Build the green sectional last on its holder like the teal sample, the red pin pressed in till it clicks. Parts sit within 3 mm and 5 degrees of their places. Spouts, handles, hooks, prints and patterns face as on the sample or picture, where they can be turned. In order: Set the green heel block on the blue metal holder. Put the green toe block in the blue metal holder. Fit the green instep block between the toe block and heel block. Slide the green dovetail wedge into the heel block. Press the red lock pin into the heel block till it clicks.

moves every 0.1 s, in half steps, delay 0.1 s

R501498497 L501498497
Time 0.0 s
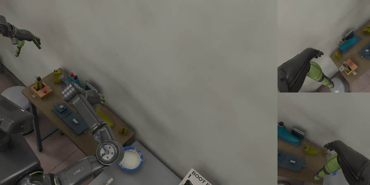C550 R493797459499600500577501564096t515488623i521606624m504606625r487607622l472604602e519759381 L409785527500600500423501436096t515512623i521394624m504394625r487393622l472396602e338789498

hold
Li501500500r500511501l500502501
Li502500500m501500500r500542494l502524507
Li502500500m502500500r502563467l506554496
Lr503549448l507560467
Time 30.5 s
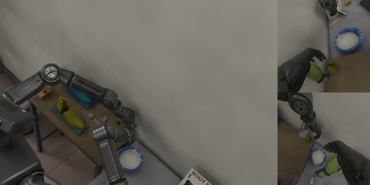C550 R527812423498600499577502564086t515496624i521597626m503597626r488598622l472598606e532778336 L542840465504599511404501529051t515487624i524420625m506420625r490460566l478461560e445780487

L496536498
L497530499
L497520499
L497514499
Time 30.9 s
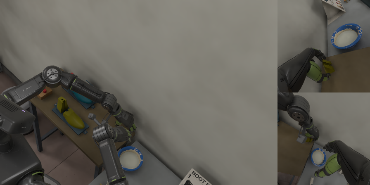C550 R527812423498600499577502564086t515496624i521597626m503597626r488598622l472598606e532778336 L542848464504599511404501529051t515487624i524420625m506420625r490460566l478461560e446785487

L497506499
hold
hold
Lt500494500i500506500m500506500
Lt500488500i500512500m500512500
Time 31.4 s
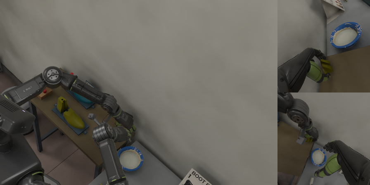C550 R527812423498600499577502564086t515496624i521597626m503597626r488598622l472598606e532778336 L542849464504599511404501529051t515486624i524420625m506421625r490460566l478461560e446786487

Lt500488500i500512500m500512500
Lt500490500i500505500m500505500
Lt500501500m500502500
L498498501t501495499i499505499m500503499r500500499l501500499
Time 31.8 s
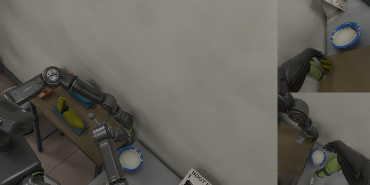C550 R527812423498600499577502564086t515496624i521597626m503597626r488598622l472598606e532778336 L542849464504599511404501529031t515477625i524430626m506431626r490460566l478461560e446785487

Lt502488497i498509498m500507498r500500497l501500497
Lt502481495i498510497m500508497
Lr500500497l501500497
Lt502481495i499511497m500509497r500500497l501499497
Lr500500497
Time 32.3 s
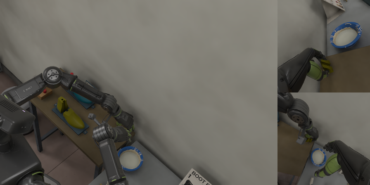C550 R527812423498600499577502564086t515496624i521597626m503597626r488598622l472598606e532778336 L542849464504599511404501529029t515476624i523431625m506433625r490460562l479461556e446786487

Lr500500497l500500498
Lr500500497l500500498
L497496499500502500500
L496486500500504500500e499490498
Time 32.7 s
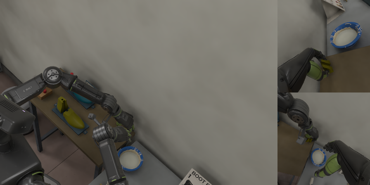C550 R527812423498600499577502564086t515496624i521597626m503597626r488598622l472598606e532778336 L542849464504599511404501529029t515476624i524431625m506433625r491460559l479461553e446786487

L494474501500508500500t501481495r499499498l500499499
L481464504500518500500
L463464507500532500500
L442468512500544500500i499511498r500498499l500499499
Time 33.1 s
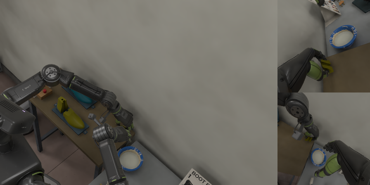C550 R527812423498600499577502564086t515496624i521597626m503597626r488598622l472598606e532778336 L538842465506599511410500543029t515476624i524431625m506433625r490459557l479459552e442784491

L427474517498552501500
L420476518498556501500
L419480519498556501500e453522538
L419480519498556501500e458514531
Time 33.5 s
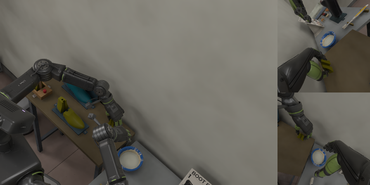C550 R527812423498600499577502564086t515496624i521597626m503597626r488598622l472598606e532778336 L522838469510599508434501575029t514476624i524431626m507433625r490457556l478459551e430789501

L418480517500556500500
L418480517500556500500
L419482519499556503500
L419482519499556503500
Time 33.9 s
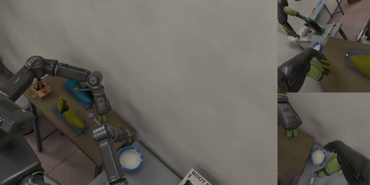C550 R527812423498600499577502564086t515496624i521597626m503597626r488598622l472598606e532778336 L506834472513599504466501594029t514476624i524431626m507433625r490457556l478459551e423791506

L419480519499556503500t503481495e476500511
L420480518499556503500e475494509
L420480518501556502500
L420480521501556502500
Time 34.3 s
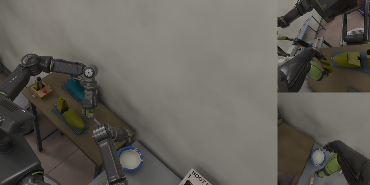C550 R527811423498600499577502564086t515496624i521597626m503597626r488598622l472598606e532778336 L489830476513599498508501600029t515476624i524431626m507433625r490457556l478459551e417792509

L420482521499554503500
L423484519499552503500
L430488515501550502500e476496507
L445502513501542502500e484496504
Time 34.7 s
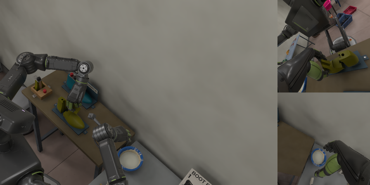C550 R527812423498600499577502564086t515496624i521597626m503597626r488598622l472598606e532778336 L470827480511599493551500586029t515476624i524431626m507433625r490457556l478459551e410791511

L462514510501532502500
L480520505501518502500
L493520500
L497512499
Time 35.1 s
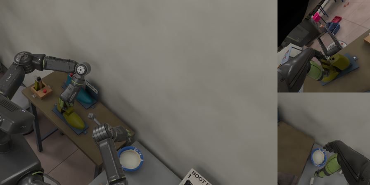C550 R527812423498600499577502564086t515496624i521597626m503597626r488598622l472598606e532778336 L465830481510599491564500577029t515476624i524431626m507433625r490457556l478459551e408792512

hold
hold
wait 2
L501498497
hold
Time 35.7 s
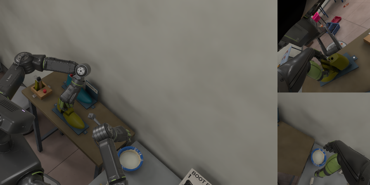C550 R527812423498600499577502564086t515496624i521597626m503597626r488598622l472598606e532778336 L465831481509599492564500577029t515476624i524431626m507433625r490457556l478459551e408793512

hold
hold
L499500498498498501500
L499504498
L498506497498498501500
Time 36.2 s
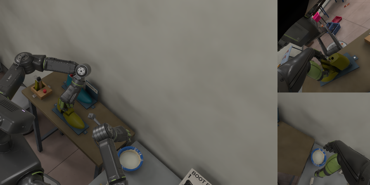C550 R527812423498600499577502564086t515496624i521597626m503597626r488598622l472598606e532778336 L465832481509599491563501578029t515476624i524431626m507433625r490457556l478459551e408794512

L498506497
L497508499
L498510501
L499508498
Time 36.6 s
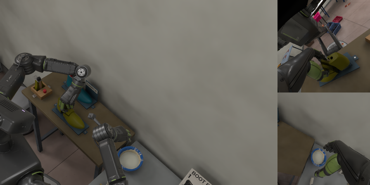C550 R527812423498600499577502564086t515496624i521597626m503597626r488598622l472598606e532778336 L465834481509599491562502578029t515476624i524431626m507433625r490457556l478459551e408795512

L499508498
L499508498
L499508498
L499506498
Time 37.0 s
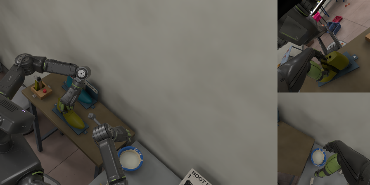C550 R527812423498600499577502564086t515496624i521597626m503597626r488598622l472598606e532778336 L465836481508599491562502578029t515476624i524431626m507433625r490457556l478459551e408796512

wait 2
Lt502490498i499506499m500504499
L498500501t500501500i500501500m500501500
Lt500502500i500498500m500498500
L498496501t500504500i500496500m500496500
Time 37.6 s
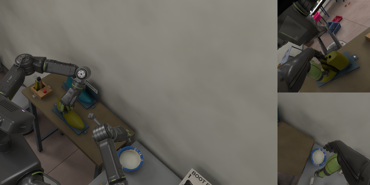C550 R527812423498600499577502564086t515496624i521597626m503597626r488598622l472598606e532778336 L465836481509599491563502578030t515477624i524431626m507433626r490457556l478459551e408796512

L500488500t500509500i500488500m500488500r500501502l500501501
L499474498t500512500i499488500m500486500r500503503l501503503
L497458499t500507500i499492499m500490500r500502506l501502505e503474498
L497446499r500501504l500501503
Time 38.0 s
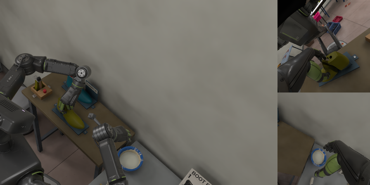C550 R527812423498600499577502564086t515496624i521597626m503597626r488598622l472598606e532778336 L466834481508599491562502578050t515486624i524420626m507422626r490459558l478460552e408795512

L499444498l500500502
L500452500r500500502l500500502
L498472501
Li500501500r500500502l501500502
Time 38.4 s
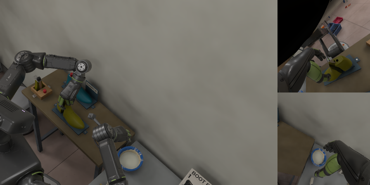C550 R527811423498600499577502564086t515496624i521597626m503597626r488598622l472598606e532778336 L466823481509599491562502578056t515489624i524417625m507417626r490460562l478461556e409790511

Lr500500502l501500502
Lr500500502
Lr500500502
hold
Li500499500m500501499
Lt500505501i498493501m499512496
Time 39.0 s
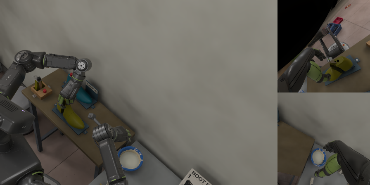C550 R527812423498600499577502564086t515496624i521597626m503597626r488598622l472598606e532778336 L465822481509599491563502578056t515489624i524418625m507418626r490460566l479461559e409789511

Lt500513501i495484501m498530480
Lt500519499i494481499m499534462
Lt500517497i494485497m501523460
Lt500510498m501508472
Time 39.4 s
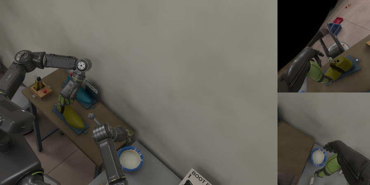C550 R527812423498600499577502564086t515496624i521597626m503597626r488598622l472598606e532778336 L465822481509599491563502578064t515505625i518399625m505453594r490460566l479461559e409789511

Li498497499m501501489
Lm500500495
hold
hold
L497494499500492500500t501489502i500512502
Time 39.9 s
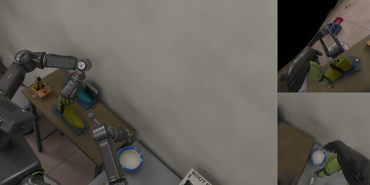C550 R527812423498600499577502564086t515496624i521597626m503597626r488598622l472598606e532778336 L465822481509599491562502578072t515512623i515394624m506456574r490460566l479461559e409789511

L496488500500482500500
L490482506500472500500t500486501i500513501
L484482512501464502500t500490500i500511500
L474486519501454502500t500492499i500511499e440494511
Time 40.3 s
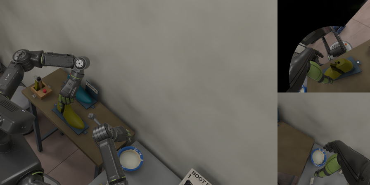C550 R527812423498600499577502564086t515496624i521597626m503597626r488598622l472598606e532778336 L464819482509599492549502587050t515498625i515409626m506456574r490460566l479461559e403789513

L467490523501446502500t500491499i500510499e424496511
L466494524501442502500t500490500i500512500e414498507
L466498526501440502500t500489500i500505500
L466498526501442502500t500491500i500505500
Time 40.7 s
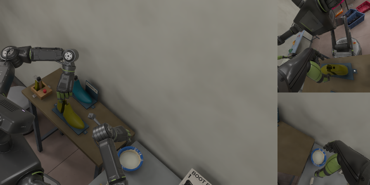C550 R527812423498600499577502564086t515496624i521597626m503597626r488598622l472598606e532778336 L458818487510599496515502599033t515488624i515422625m506456574r490460566l479461559e390788514

L466498526501442502500t500501500i500502500
L468500525499442503500t500497499i501509499m500500499r500500498l500500499
L467500526499440503500t500499500i500501500m501500500r500499500l500500501
L468500525499442503500t500491499i500506499m500500499r500499499l500500499
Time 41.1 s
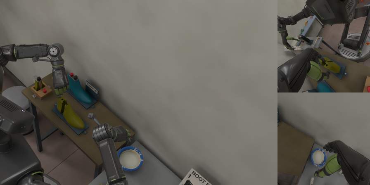C550 R527811423498600499577502564086t515496624i521597626m503597626r488598622l472598606e532778336 L450818494508600501465502594022t515481624i516430625m506456573r490460565l479461559e368790512

L468500525501442502500t499498501i499498501m500500501r500500501l500500501
L468498525501442502500t500495499i500505499m499500500r499500500l500499500
L467498526498440501500t500502500i500498500m500500501r500500501l500500501
L467500526498440501500i500498500
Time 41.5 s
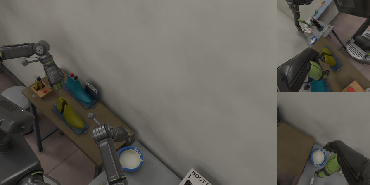C550 R527811423498600499577502564086t515496624i521597626m503597626r488598622l472598606e532778336 L443819500506600504427501568016t515475624i516431625m506457574r490460566l479461559e353793507

L469500527499442503500
L469500527498442501500
L469500527498442501500
L467498528498442501500
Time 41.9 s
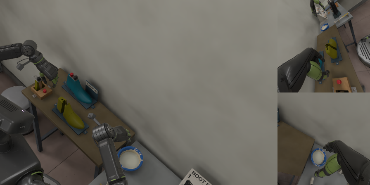C550 R527811423498600499577502564086t515496624i521597626m503597626r488598622l472598606e532778336 L436819506503600504404502529020t515478624i515428625m506457574r490459566l479461560e342796501

L468498525498442501500
L468500525497440502500
L469500527498440501500
L468500530498440501500
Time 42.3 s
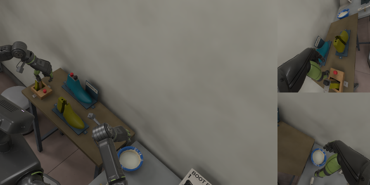C550 R527811423499600499577502564086t515496624i521597626m503597626r488598622l472598606e532778336 L428819512501600502401501484020t515478624i515428625m506457574r490459566l479461560e335797495

L469502527497442499500
Re500498500 L471504526497444499500e486512487
L472506523498448501500
L480508518500456500500
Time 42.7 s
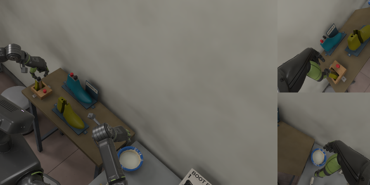C550 R527811423499600499577502564086t515496624i521597626m503597626r488598622l472598606e532778336 L422820518500600500414501448020t515478624i515428625m506457574r490459566l479461560e332799493

L485514511500466500500
L494512506500476500500
L498508501500484500500
L500504500500492500500
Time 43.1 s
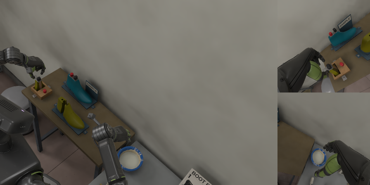C550 R527811423499600499577502564086t515496624i521597626m503597626r488598622l472598606e532778336 L418823521501600500432501427020t515478624i515428625m506457574r490459566l479461560e330800491

hold
L502498499
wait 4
L502498499
hold
hold
L502508499
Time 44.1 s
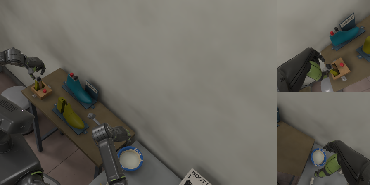C550 R527811423499600499577502564086t515496624i521597626m503597626r488598622l472598606e532778336 L419824521501600500434500425020t515478624i515428625m506457574r490459566l479461560e331799492

L502516499
L502522499
L502524499
L502518499
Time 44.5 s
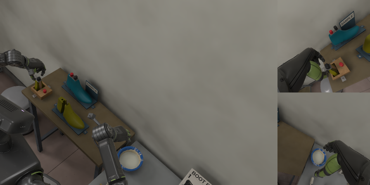C550 R527811423499600499577502564086t515496624i521597626m503597626r488598622l472598606e532778336 L419828521501600500434500425020t515478624i515428625m506457574r490459566l479461560e330800491

L502510499
L502504499
hold
hold
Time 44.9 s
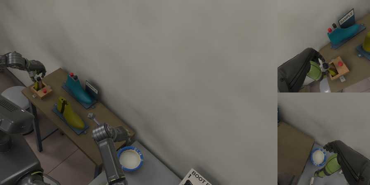C550 R527811423499600499577502564086t515496624i521597626m503597626r488598622l472598606e532778336 L419830521501600500434500425020t515478624i515428625m506457574r490459566l479461560e329800490

Lt500495500i500504500
Lt500489500i500510500
Lt500489500i500510500
Lt500490500i501511500
Lt500498499i500503499r500500499l500500499
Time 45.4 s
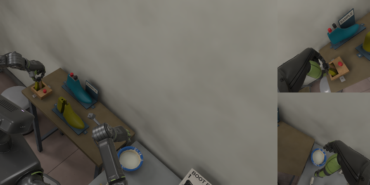C550 R527811423499600499577502564086t515496624i521597626m503597626r488598622l472598606e532778336 L419830521501600500434500425007t515469624i515436625m506457574r490459566l479461560e329800490

Lt501493497i501508497m500500497r500500497l501499498
Lt501486495i502514495l501500497
Lt501485495i502513495m500500497r500500497l501500497
Lt501484495i502515495m500500497r500500497
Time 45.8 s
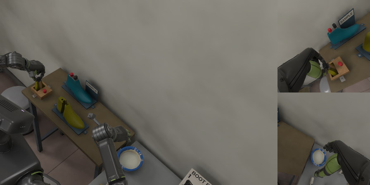C550 R527811423499600499577502564086t515496624i521597626m503597626r488598622l472598606e532778336 L419830521501600500434500425005t515468624i516439625m506456572r490460564l479461557e329800490

Lt502484495m500500497r500500497l500500498
Lm500500497r500500497l500500498
Lm500500497r500500497l500499498
hold
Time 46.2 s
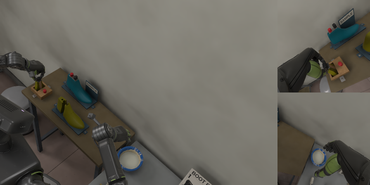C550 R527811423499600499577502564086t515496624i521597626m503597626r488598622l472598606e532778336 L419830521501600500434500425005t515468624i515439625m506456568r491460560l479461554e329800490

L499496498m500500497r499499497l500499498
L499486498
L502470499m500500497l500499498
L503452498
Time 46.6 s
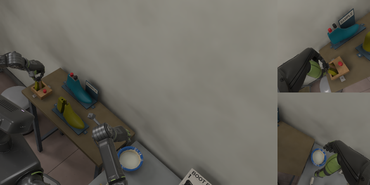C550 R527811423499600499577502564086t515496624i521597626m503597626r488598622l472598606e532778336 L419828521501600500434501425005t515468624i515439625m507456565r490459557l478459552e330799491

L508436493m500499498r500498499l500499499
L530434476
L551436457
L564444443
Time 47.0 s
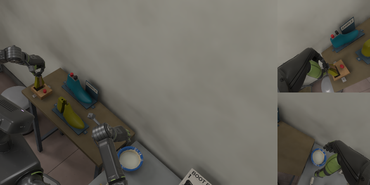C550 R527811423499600499577502564086t515496624i521597626m503597626r488598622l472598606e532778336 L422817519501600500434501425005t515468624i515439625m507455563r490457556l478458551e334797495

L570452437
L572456436e590452545
L570458437
L570456437
